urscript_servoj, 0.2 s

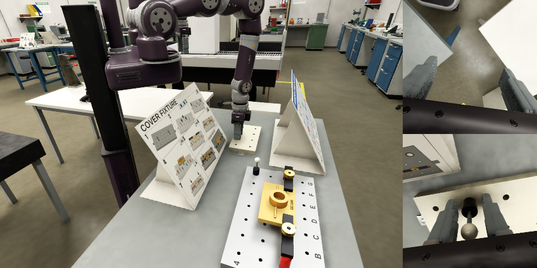R joints -4 72 11 105 0 -8 44, 365 -165 39, -1 0 -100, 64 77 -1, 38. L joints 33 4 22 128 -1 26 -32, 277 332 334, -1 0 -100, -1 100 0, 94. Torso joints 930. Base. Camera -58 -899 521, 28 82 -49, 94 -34 -4
servoj([-0.0771, 1.2579, 0.1990, 1.8377, -0.0023, -0.1462, 0.7753]) # right
rq_move(152) # right
servoj([0.5807, 0.0720, 0.3925, 2.2355, -0.0108, 0.4504, -0.5630]) # left
rq_move(0) # left
set_torso([0.930])
set_base([0.000, 0.000, 0.0000])

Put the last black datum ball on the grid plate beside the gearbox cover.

servoj([-0.0763, 1.2597, 0.1997, 1.8361, 0.0003, -0.1462, 0.7719]) # right
rq_move(255) # right
set_base([0.000, 0.000, -0.0002])
